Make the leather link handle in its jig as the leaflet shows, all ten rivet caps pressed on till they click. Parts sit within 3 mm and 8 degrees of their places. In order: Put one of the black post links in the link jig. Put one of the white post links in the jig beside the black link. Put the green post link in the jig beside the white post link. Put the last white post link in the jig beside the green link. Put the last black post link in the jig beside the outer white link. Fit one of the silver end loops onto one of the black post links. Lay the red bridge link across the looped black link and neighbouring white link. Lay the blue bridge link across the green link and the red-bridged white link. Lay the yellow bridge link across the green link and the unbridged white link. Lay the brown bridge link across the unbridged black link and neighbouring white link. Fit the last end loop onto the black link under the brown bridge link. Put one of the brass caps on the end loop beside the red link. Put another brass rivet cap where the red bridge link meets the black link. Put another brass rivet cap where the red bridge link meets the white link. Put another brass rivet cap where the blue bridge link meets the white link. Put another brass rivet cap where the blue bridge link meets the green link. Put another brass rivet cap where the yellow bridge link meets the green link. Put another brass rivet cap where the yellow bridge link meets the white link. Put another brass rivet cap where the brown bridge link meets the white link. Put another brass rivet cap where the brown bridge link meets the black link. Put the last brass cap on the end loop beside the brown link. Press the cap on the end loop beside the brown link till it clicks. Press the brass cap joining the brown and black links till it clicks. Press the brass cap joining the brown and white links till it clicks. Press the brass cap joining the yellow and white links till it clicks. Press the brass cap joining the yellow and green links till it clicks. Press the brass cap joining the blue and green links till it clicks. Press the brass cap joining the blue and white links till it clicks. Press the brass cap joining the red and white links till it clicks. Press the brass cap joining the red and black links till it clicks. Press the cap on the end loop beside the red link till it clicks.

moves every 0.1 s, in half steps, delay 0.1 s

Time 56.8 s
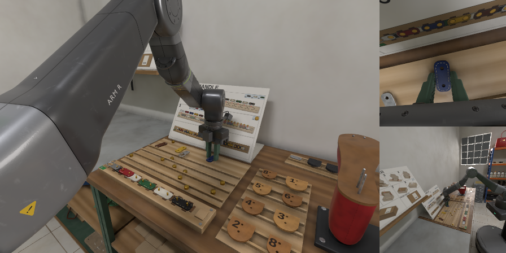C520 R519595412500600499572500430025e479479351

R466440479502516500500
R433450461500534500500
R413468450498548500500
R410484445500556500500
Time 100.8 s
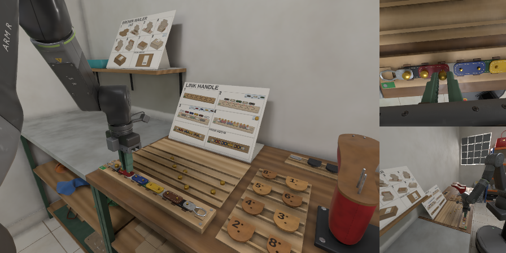C520 R446587381500600500581500441014e438451330

R502514499
R500516498
R500512498
hold
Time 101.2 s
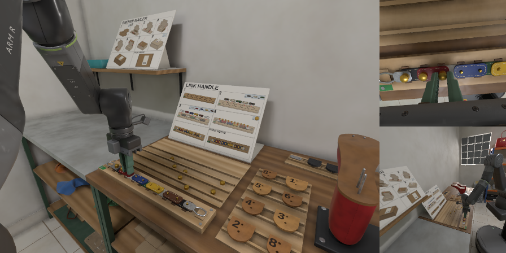C520 R446590381500600500581500441014e437453332

hold
R500500498500500500510
R500500498500500500508
hold
hold
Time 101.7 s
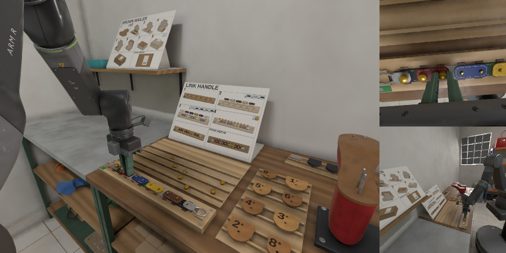C520 R446590381500600500581500441020e437453332

hold
hold
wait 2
R500474498
R505452503500500500503
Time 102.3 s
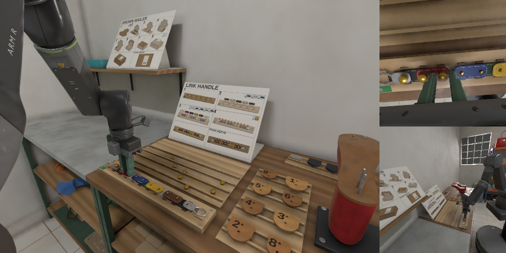C520 R446590381500600500581500441022e437453332

R529462524
R556490548
R571502562
R573498565
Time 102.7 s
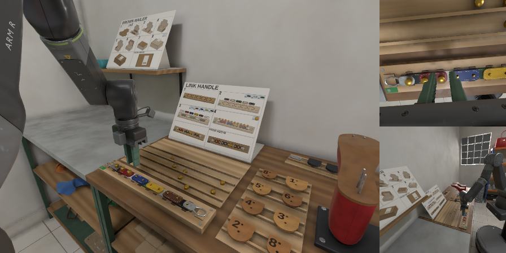C520 R452584386500600500581500441022e441452331

R571496562
R571500562
R569508562
R566516559
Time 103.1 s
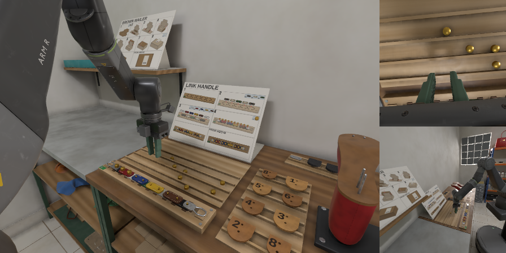C520 R469584402500600500581500441025e452461341

R552524548
R539528534
R521518517
hold
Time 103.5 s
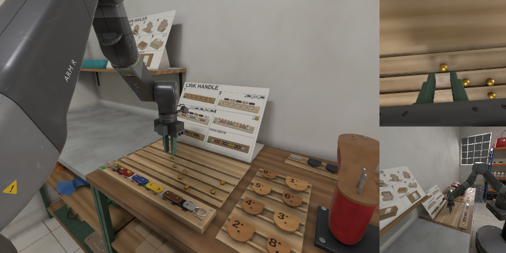C520 R479589412500600500581500441025e456468348

hold
hold
hold
R500520498
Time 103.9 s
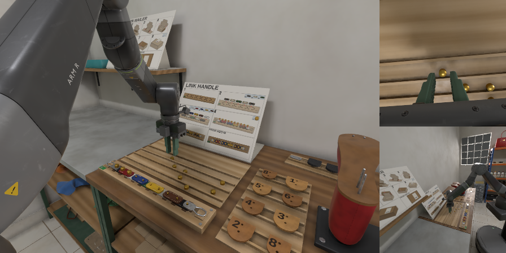C520 R479590412500600500581500441025e456468348

R500538498500500500483
R500532498
hold
R499498498
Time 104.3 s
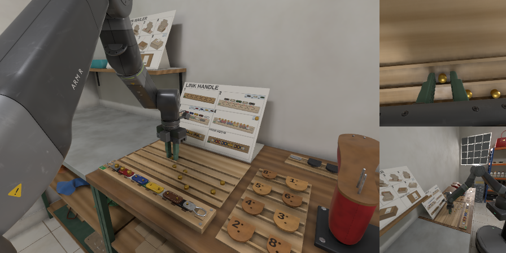C520 R479595412500600500581500441014e457471350

hold
hold
hold
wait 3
R500472500
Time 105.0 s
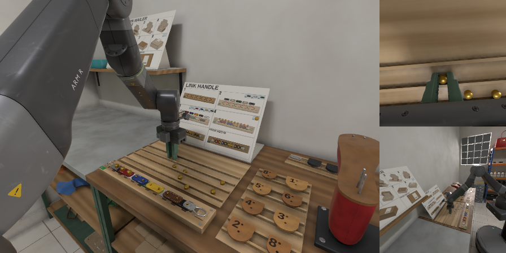C520 R479595412500600500581500441014e457471350

R497448495
R480444471
R460456445
R448472432
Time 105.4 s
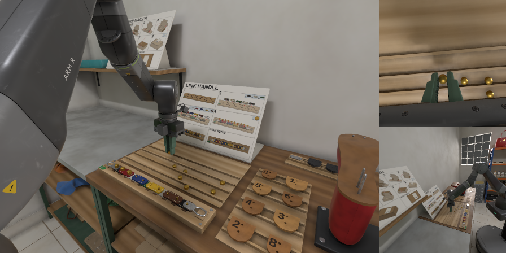C520 R475585407500600500581500441014e454462343

R446486427
R446496425
R446500425
R444502425
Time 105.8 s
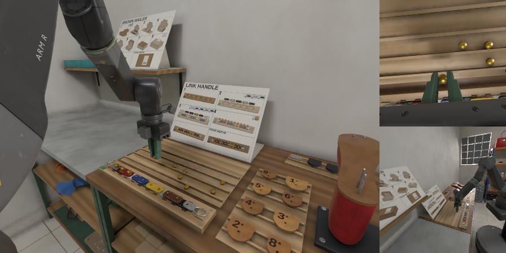C520 R465584393500600500581500441014e449456336

R446506427
R455512438
R468516453
R483510475
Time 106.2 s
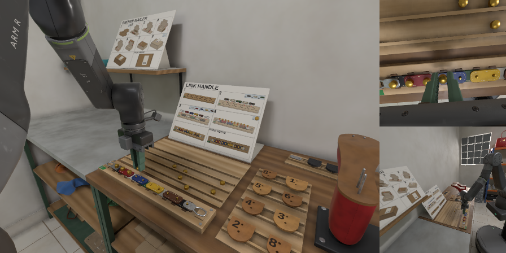C520 R454586378500600500581500441014e442450329

R494502490
hold
hold
hold
R502506500
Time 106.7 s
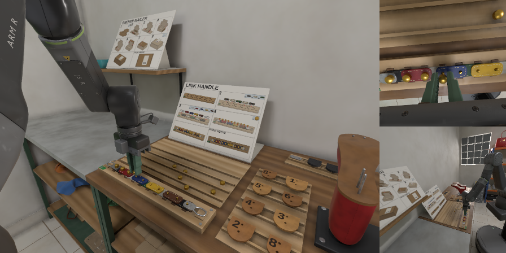C520 R454587377500600500581500441014e442450329

R502514500
R502516499
R500512498
R500506498
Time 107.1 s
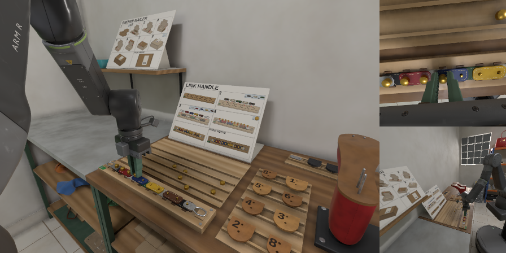C520 R454590377500600500581500441014e442452331

hold
hold
R500500498500500500510
R500500498500500500508
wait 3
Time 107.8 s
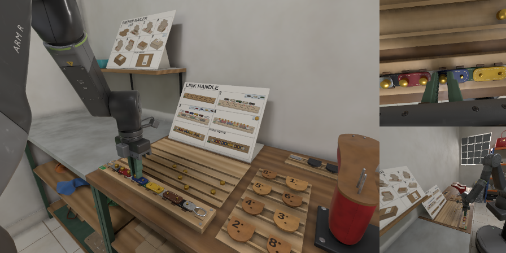C520 R454590377500600500581500441022e442452331

hold
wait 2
R499472498
R504452501502500500503
R532464520
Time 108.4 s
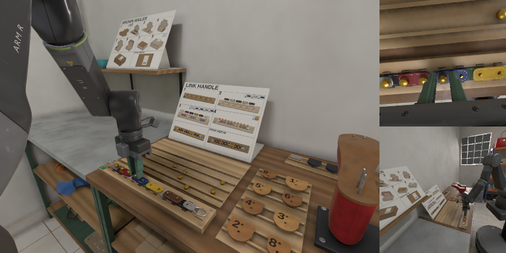C520 R454588377500600500581500441022e442451330

R562490542
R580502554
R580500552
R577506549
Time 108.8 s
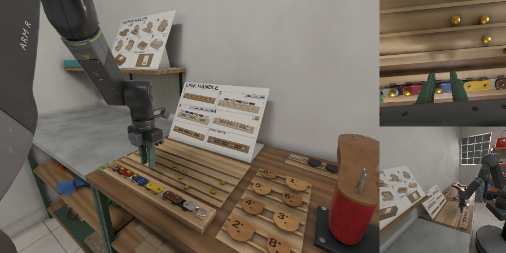C520 R465584385500600500581501441025e448452331

R573514548
R560524541
R544526529
R523518514
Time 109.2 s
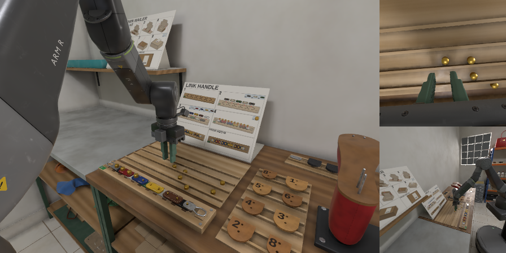C520 R481588396499600500581501441025e458460340

hold
hold
hold
hold
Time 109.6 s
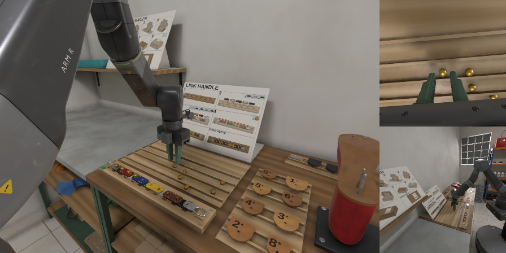C520 R483590398500600500581500441025e458461341

hold
R499520498
R499538498500500500483
R498530500
hold
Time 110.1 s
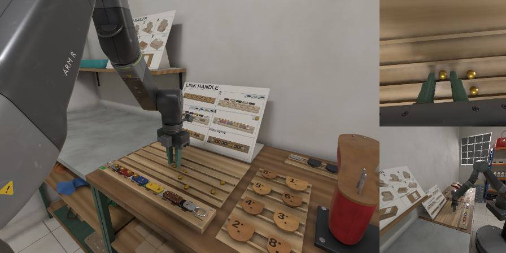C520 R482594397500600500581500441025e459464343

R500498498
hold
hold
hold
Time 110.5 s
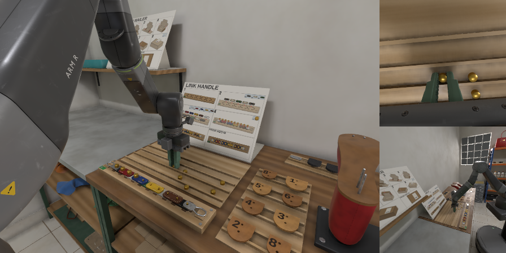C520 R482595398500600500581500441014e459464344

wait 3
R499474498
R495450495
R477444474
R456456450
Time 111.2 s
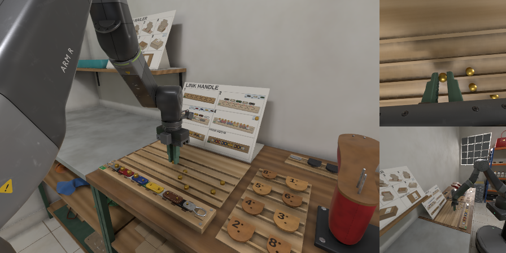C520 R482589397500600501581500441014e458461341

R444472435
R439488430
R439500430
R440504432
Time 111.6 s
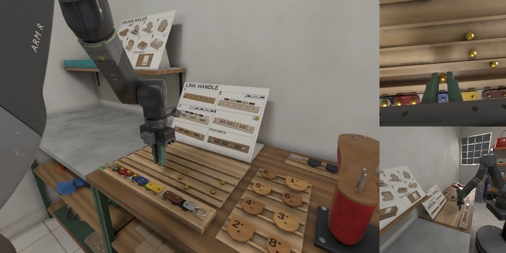C520 R468584381500600501581500441014e450451329

R450510441
R464514454
R481510475
hold
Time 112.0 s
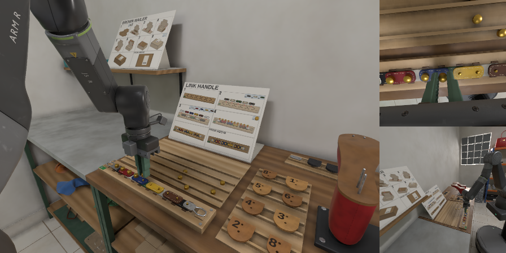C520 R460587372500600500581500441014e446448326

R499500498
hold
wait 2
R500506500
R500516500
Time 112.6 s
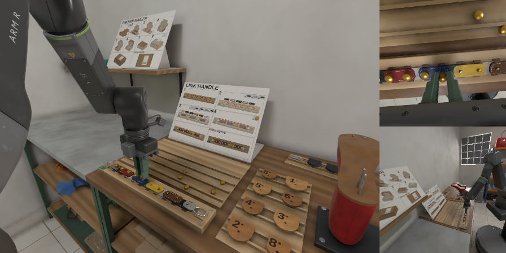C520 R460587372500600500581500441014e446449327

R500516500
R500512498
hold
hold
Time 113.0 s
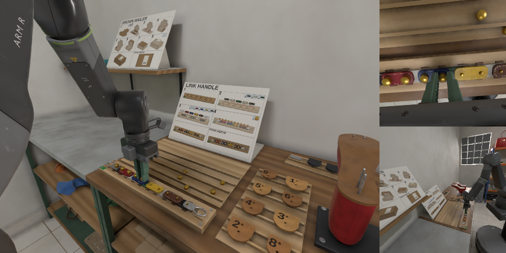C520 R460589372500600500581500441014e446450329

hold
hold
R500500498500500500510
R500500498500500500508
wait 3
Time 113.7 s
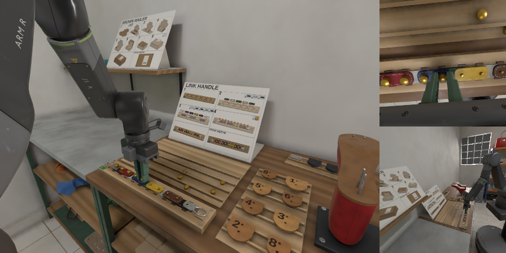C520 R460590372500600500581500441022e446450329

hold
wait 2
R500474498
R508452502500500500503
R543462510
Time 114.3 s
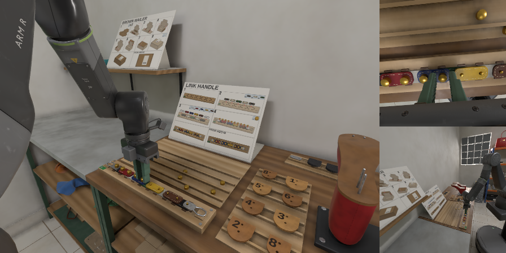C520 R460587372500600500581500441022e446448326

R583492524
R606508532
R604512531
R583522522
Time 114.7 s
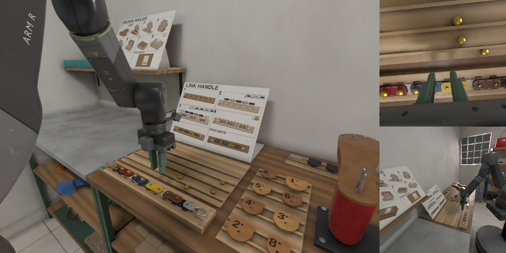C520 R478585378499600500581500441025e457451330

R560530515
R531520507
R510506502
hold
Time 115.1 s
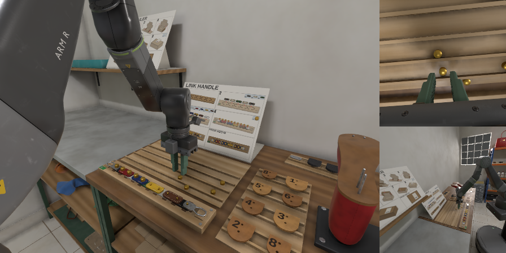C520 R489590381499600500581500441025e462455334

hold
hold
hold
R499520498
R499540498500500500483
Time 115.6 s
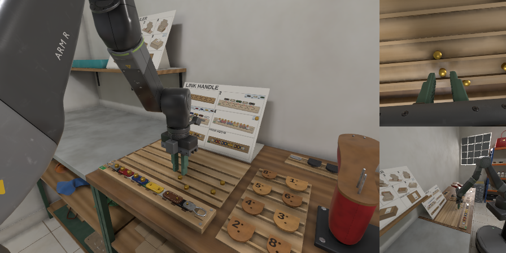C520 R488590381500600500581500441025e462456335

R499532498
hold
hold
hold
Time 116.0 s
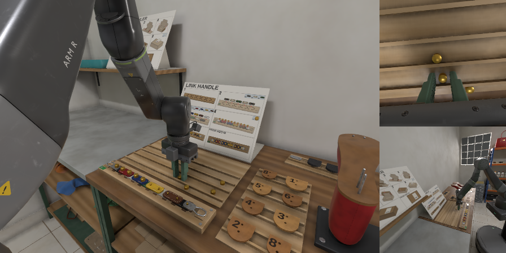C520 R488595381500600500581500441014e463459337

R500500500
hold
hold
hold
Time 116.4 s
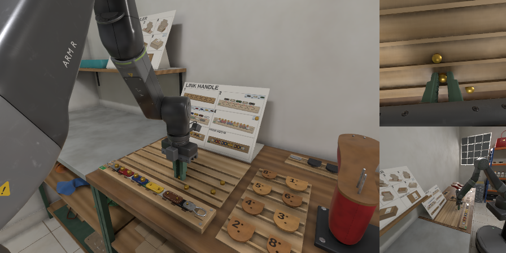C520 R488595381500600500581500441014e463459338

hold
R500472498
R495448495
R468444478
R439458461
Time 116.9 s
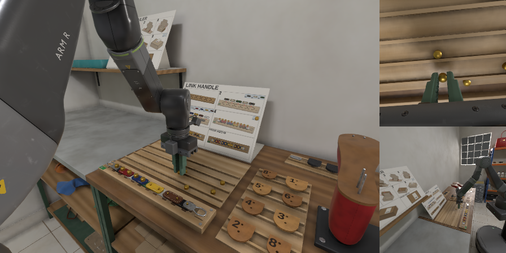C520 R486587379500600500581500441014e461453332

R423476453
R422494448500500500500
R433508455
R451514466
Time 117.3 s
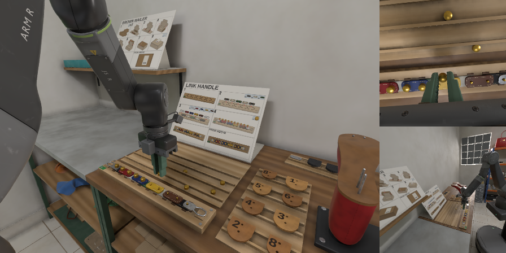C520 R471585369500600500581500441014e451447325

R474512481
hold
hold
hold
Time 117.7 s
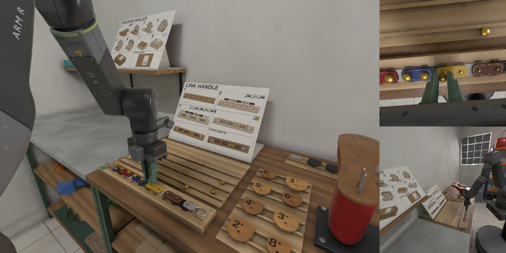C520 R467587367500600500581500441014e450447325

hold
R499508498
R499516498
R498516500
R498510500
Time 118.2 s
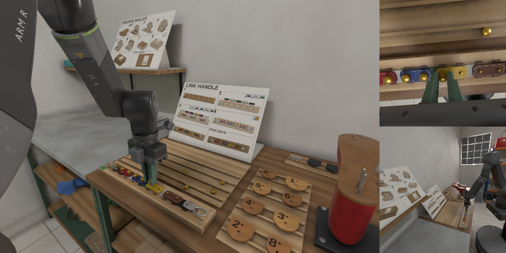C520 R467589367500600500581500441014e450448327

hold
R500502498
hold
R500500498
R500500498500500500510
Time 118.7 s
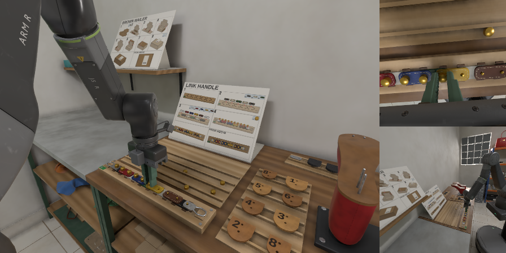C520 R467590367500600500581500441014e450449328

R500500498500500500508
hold
hold
hold
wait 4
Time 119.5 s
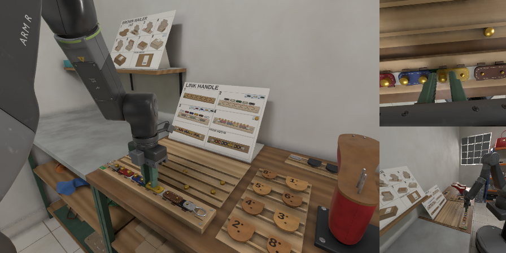C520 R467590367500600500581500441022e450449328

hold
R499474498
R503452503500500500503
R529462524
R557490547
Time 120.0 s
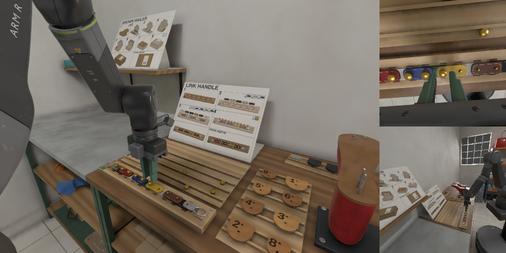C520 R469584369500600500581500441025e451447324

R572502559
R572502560
R570506558
R565514555
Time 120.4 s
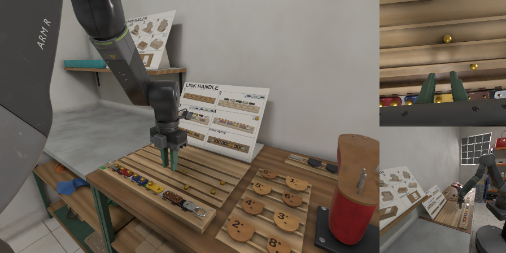C520 R484585382500600500581500441025e459453331

R553522546
R539526534
R521518515
R507506504
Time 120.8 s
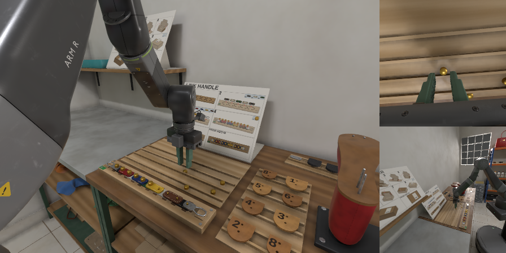C520 R493590390500600500581500441025e465460338

hold
hold
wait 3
R497498497
hold
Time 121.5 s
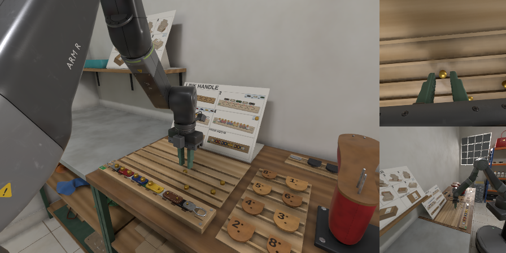C520 R493590390500600500581500441025e465460338

hold
hold
R500520500
R500538500500500500483
R500532498
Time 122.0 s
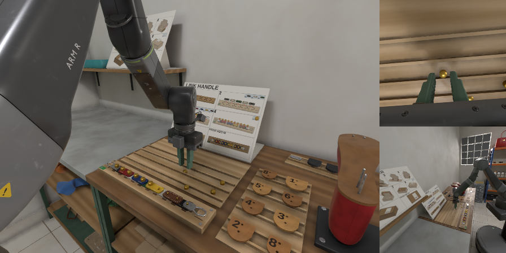C520 R493591390500600500581500441025e465460339

hold
hold
hold
hold
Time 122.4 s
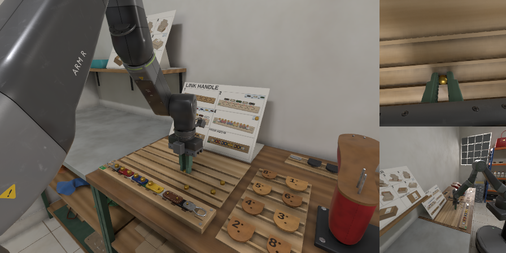C520 R493595390500600500581500441014e465463341

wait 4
R498474500
R495450495
R480444471
R464456446
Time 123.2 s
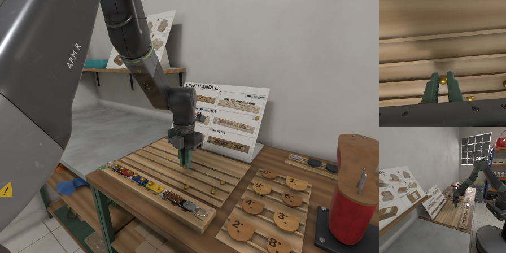C520 R492589389500600500581500441014e464460338

R452472433
R450488426
R448500424500500500500
R450504426
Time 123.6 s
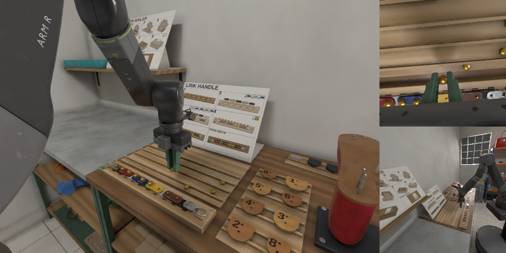C520 R483584374500600500581500441014e459450328

R457510438
R468514455
R483512475
hold
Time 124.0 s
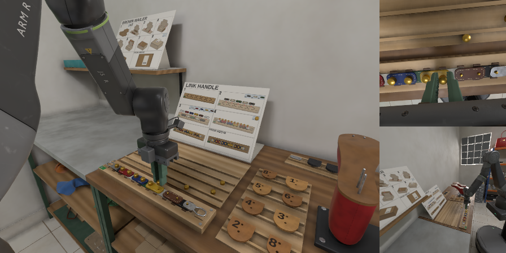C520 R474587363500600500581500441014e454447324

R500498498
hold
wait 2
R500508498
R500516498
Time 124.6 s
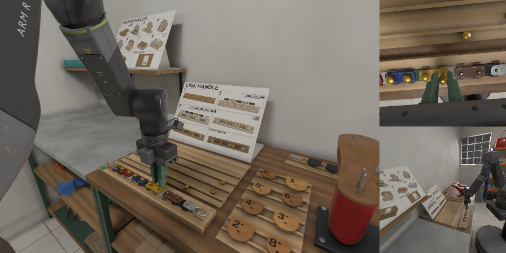C520 R474587363500600500581500441014e454447323

R500516498
R500512498
hold
hold
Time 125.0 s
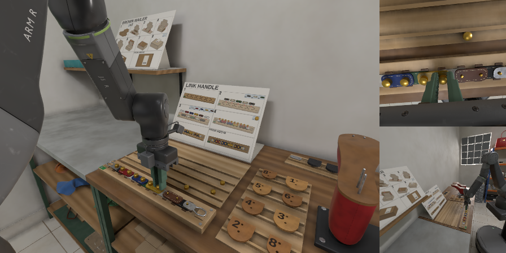C520 R475589363500600500581500441014e454448326

hold
R500496500
hold
R500498498
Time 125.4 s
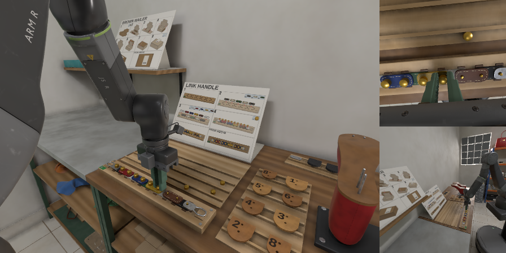C520 R475590363500600500581500441014e454448326

hold
hold
R499500498
hold
R499500498
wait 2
R500500500500500500510
R500500500500500500508
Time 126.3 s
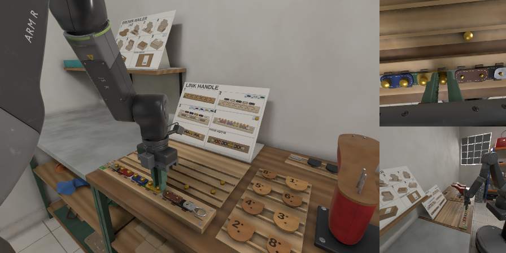C520 R475590363500600500581500441014e454449326

hold
hold
hold
hold
